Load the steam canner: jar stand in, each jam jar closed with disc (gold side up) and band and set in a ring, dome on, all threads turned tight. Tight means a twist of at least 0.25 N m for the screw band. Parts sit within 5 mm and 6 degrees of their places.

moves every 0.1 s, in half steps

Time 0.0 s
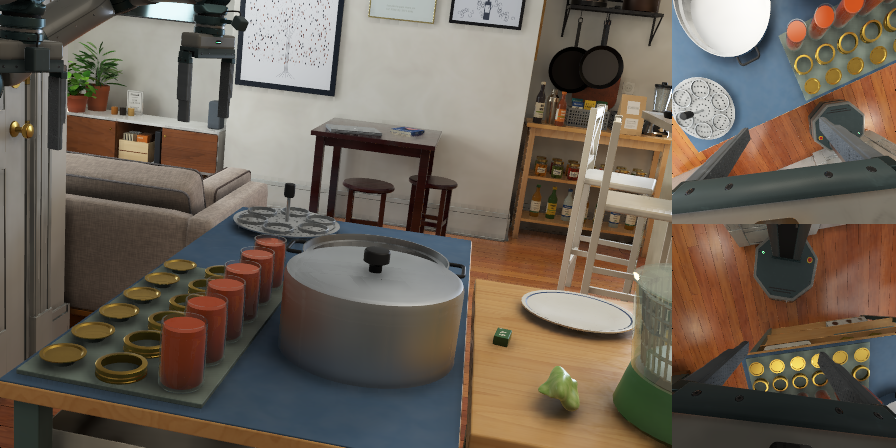C515 R379567557500600500546500589128e347512479 L435561662500600500454500411128e370498718

R497498498 L497498498
B501503500
B502512500
B505525499
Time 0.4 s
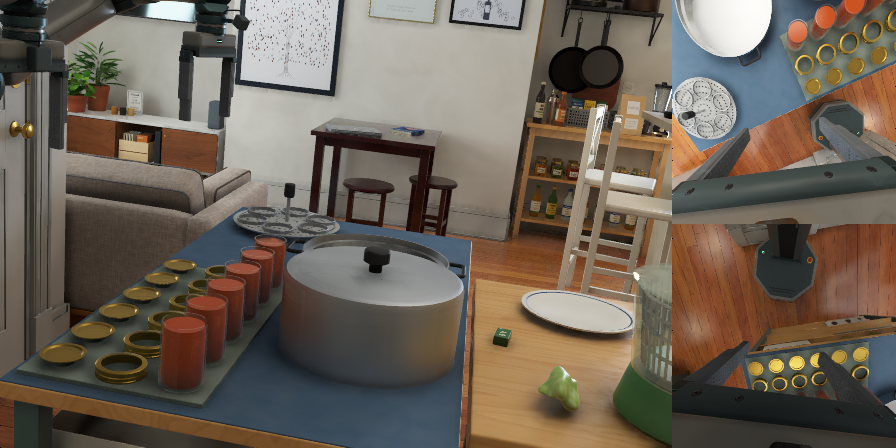C515 R380567557500600500546500589128e349512481 L435560662500600500454500411128e371498719

B507537499
B509546499
B510553499
L498498503 B511557499
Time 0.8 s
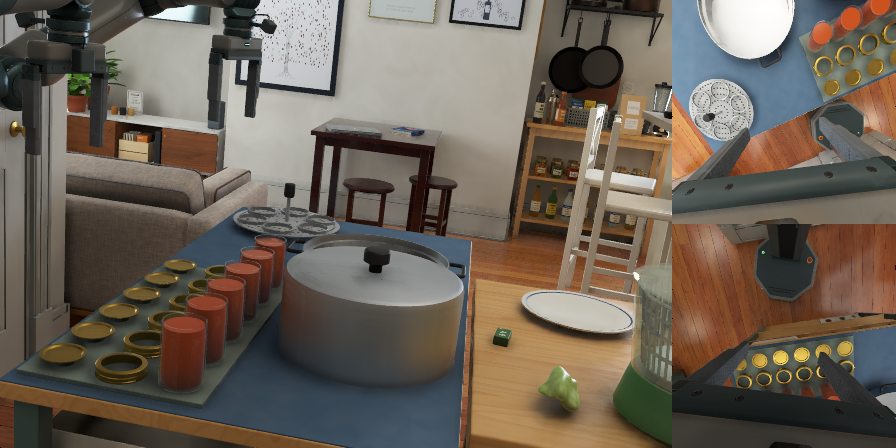C515 R394567575500600500546500589128e360512495 L450561680500600500454500411128e383498733

R496498500 B511558499
B511556499
B510552499
B508544500
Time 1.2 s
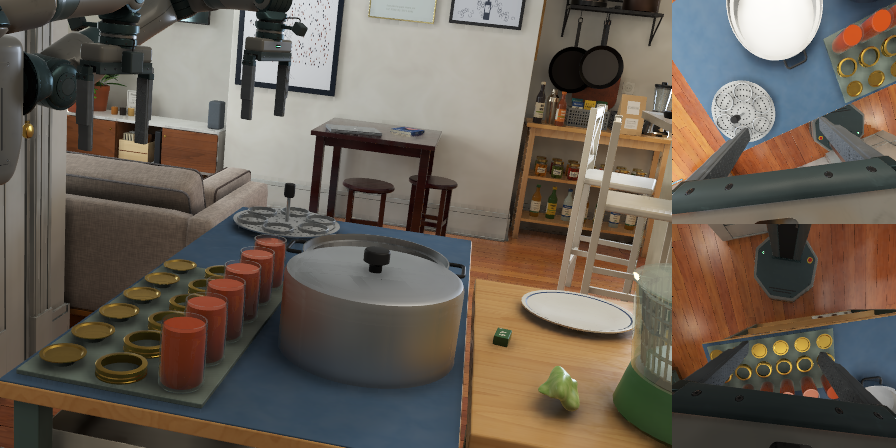C515 R408567594500600500546500589128e374512514 L464561698500600500454500411128e398498752

B506534500
B504523500
hold
hold
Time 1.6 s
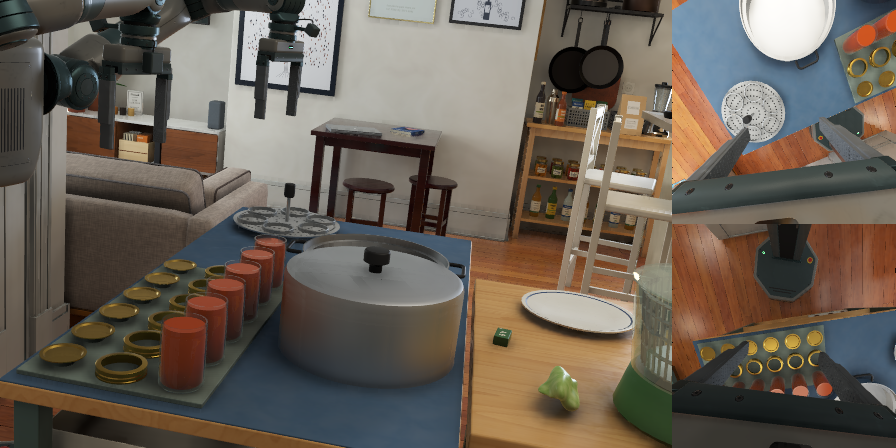C515 R413567600500600500546501589128e380512521 L469561704500600500454500411128e405497760

hold
hold
hold
hold
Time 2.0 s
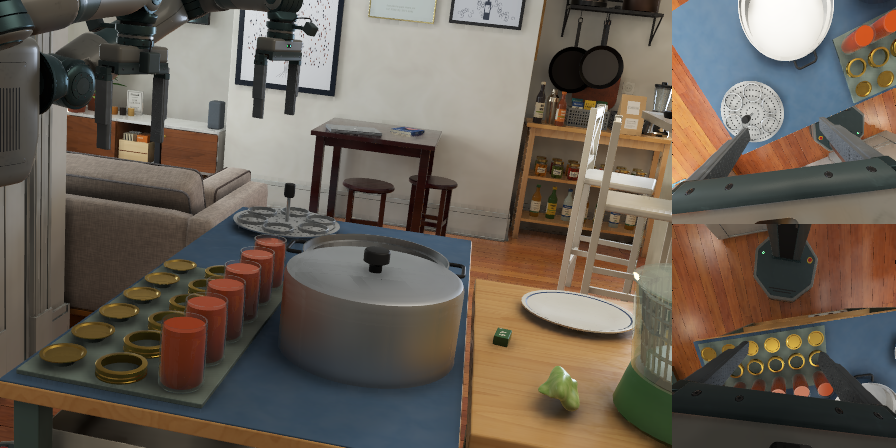C515 R413567599500600500546500589128e380512522 L469561704500600500454500411128e405498760

hold
hold
hold
hold
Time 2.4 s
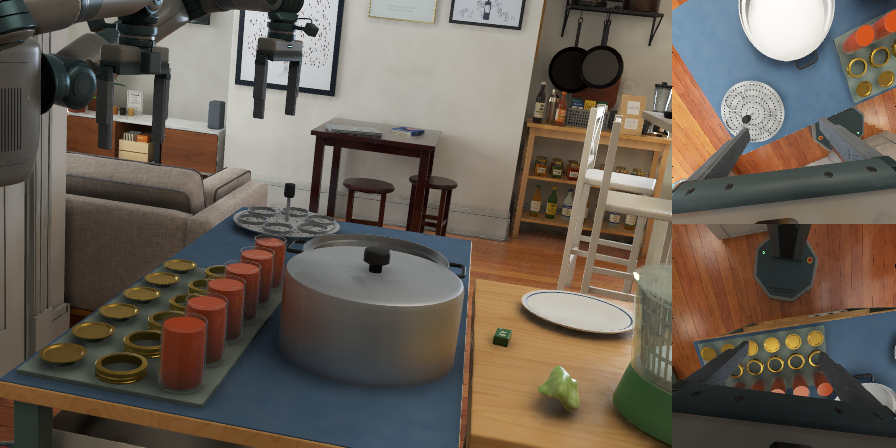C515 R413567599500600500546500589128e380512522 L469561704500600500454500411128e405498760

hold
hold
hold
hold
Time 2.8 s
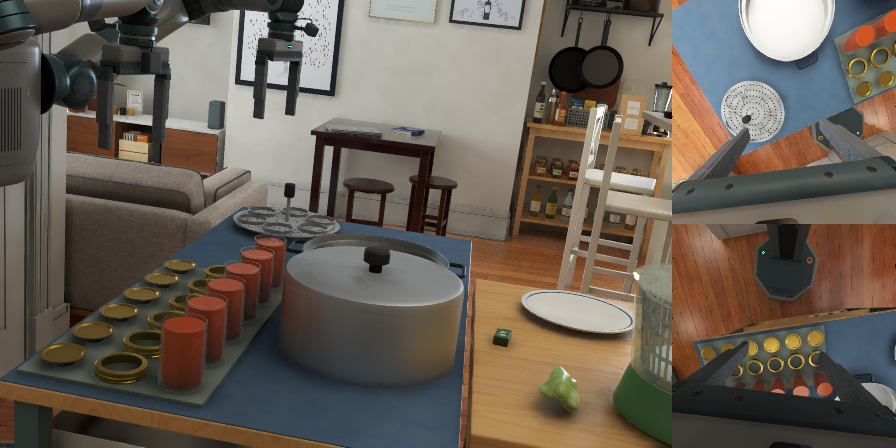C515 R413567600500600500546500589128e381512522 L469561704500600500454500411128e405498760

Re503500499 Le505496498
R497500498e504496497 Le507492499
Re505494498 Le508488502
Re506492497 L496500500e510486503
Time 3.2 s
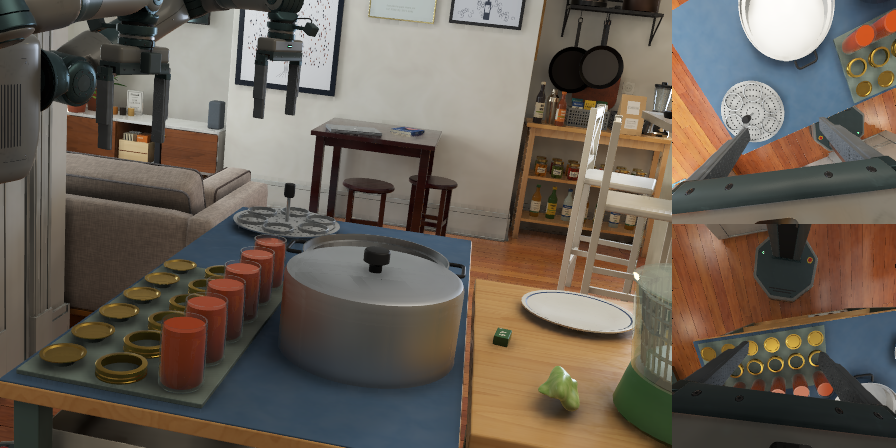C515 R413567599500600500546500589128e381511522 L469561704500600500454500411128e405497761

Re508490498 Le509482505
Re509486496 L497500498e510478506
Re509482496 Le513474505
Re510480494 Le513472505
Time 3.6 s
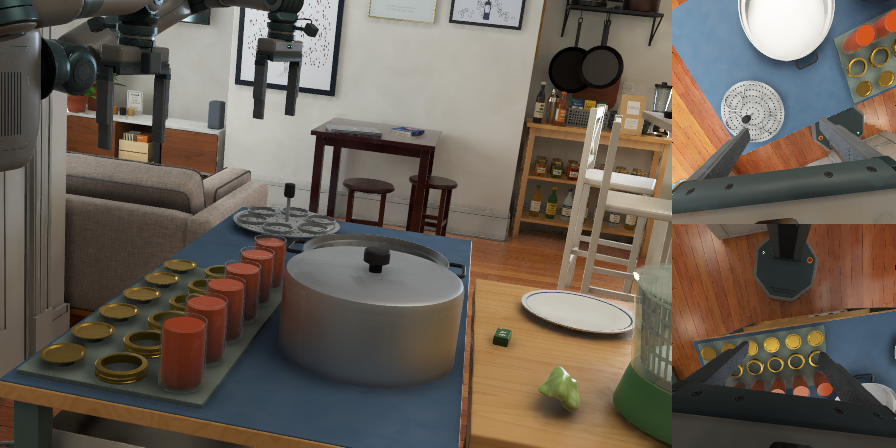C515 R413567599500600500546500589128e382509521 L469561704500600500454500411128e406494762

Re510480494 Le512472507
Re509480496 Le512470507
Re509480496 Le513470505
Re509482496 Le513470505
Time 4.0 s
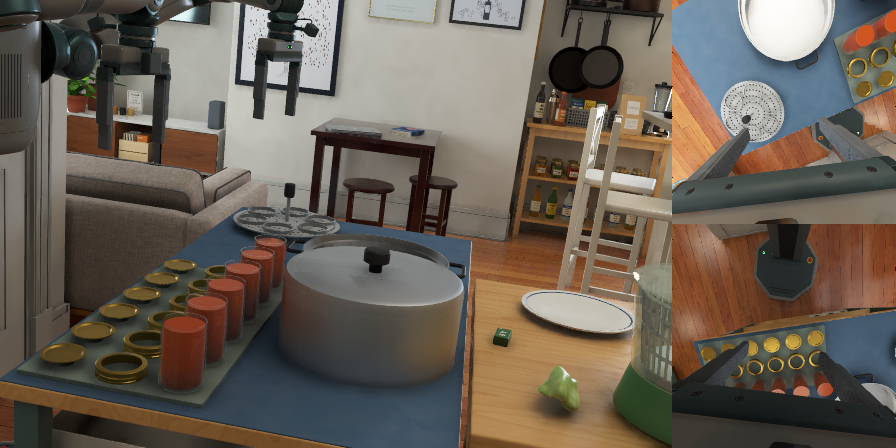C515 R413567599500600500546500589128e383505520 L469561704500600500454500411128e408489763

Re509482496 Le513470505
Re509482496 Le514470503
Re508480498 Le514470503
R496498500e508480498 L496496500e514470503
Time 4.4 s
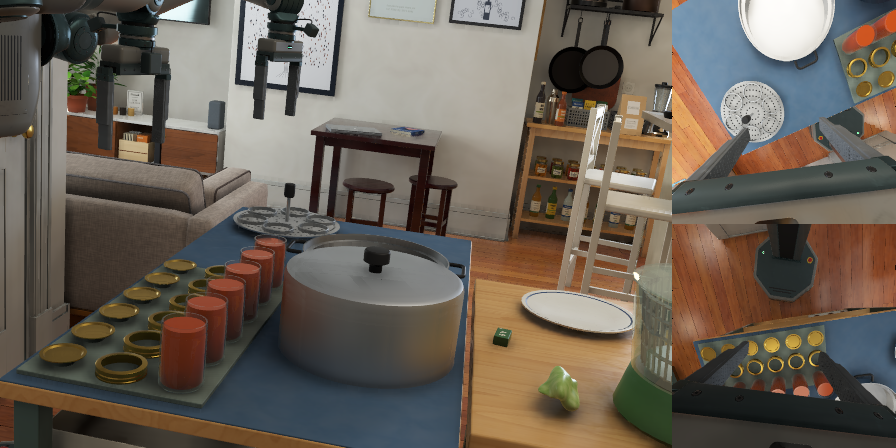C515 R413567599500600500546500589128e384502519 L469561704500600500454500411128e409484764

R496498500e508482498 Le512468502
Re507484499 Le512472500
Re505486498 Le512476500
hold
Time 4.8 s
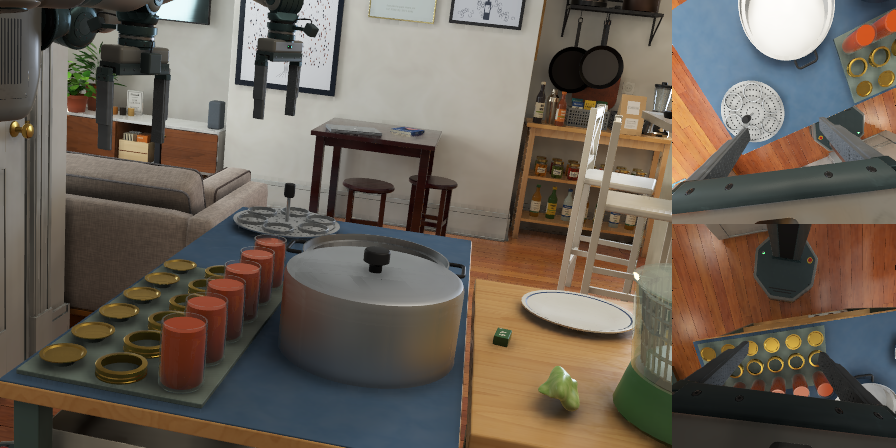C515 R413567599500600500546500589128e385499519 L469561704500600500454500411128e411480765

R497496498e503492499 L497496498e508484498
hold
hold
hold
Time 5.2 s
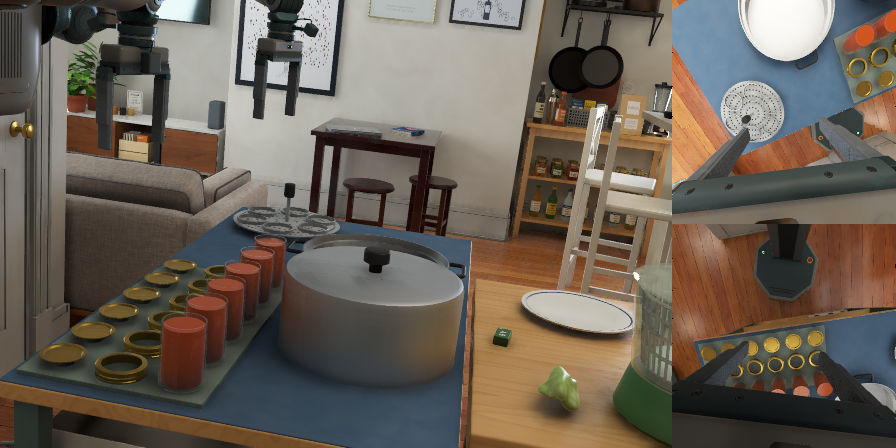C515 R413567599500600500546500589128e386497519 L469561704500600500454500411128e411478765

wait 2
L497496501
L498494503
L498494508500498500500
L498494512501496498500
L497496517501494498500
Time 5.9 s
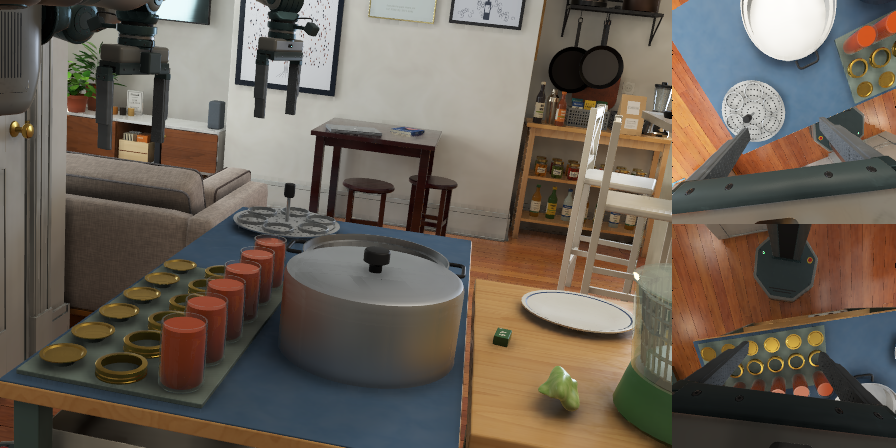C515 R413567599500600500546500589128e386497519 L469561705500600500455500411128e411478766

L499496522501492498500
L500494525498492499500
L500494530498490499500e488510514
L500496532499490497500
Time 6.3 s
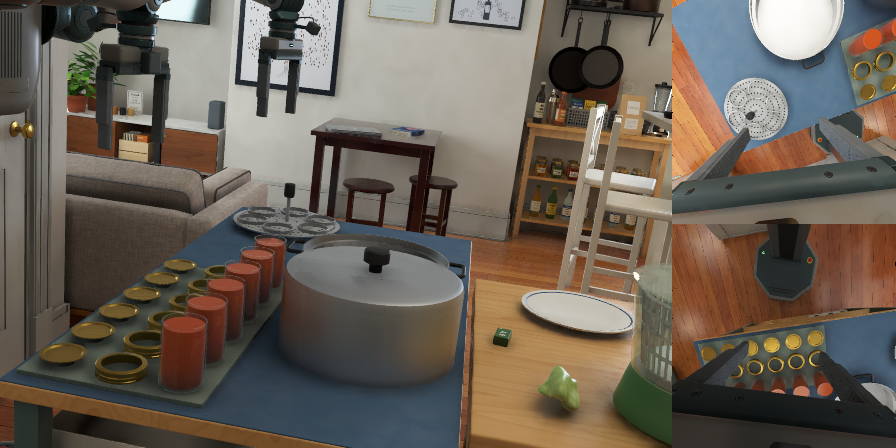C515 R413567599500600500546500589128e386497519 L469560708501600499458500409128e408481768

L500496537499490497500
L500498537499488497500
L499498538498488499500e486526517
L499502538500486500500e488530516
